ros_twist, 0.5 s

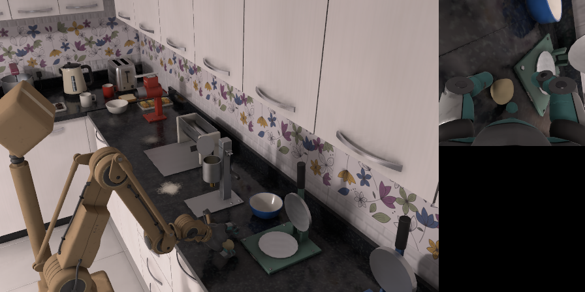R 602 37 40, 77 5 -63, 37 -85 38, 68, tips 0 -44 120, 39 22 120, -38 22 120. Camera -10 -1034 1098, 42 78 -47, 88 -48 -1

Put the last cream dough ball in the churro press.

twist: {linear: {x: 0.011, y: 0.000, z: -0.011}, angular: {x: 0.00, y: 0.00, z: 0.00}}
gripper: {position: 0.063}
thumb: {thumb_x: 0.000, thumb_y: 0.009, thumb_z: 0.000}
index: {index_x: -0.007, index_y: -0.004, index_z: 0.000}
middle: {middle_x: 0.007, middle_y: -0.004, middle_z: 0.000}
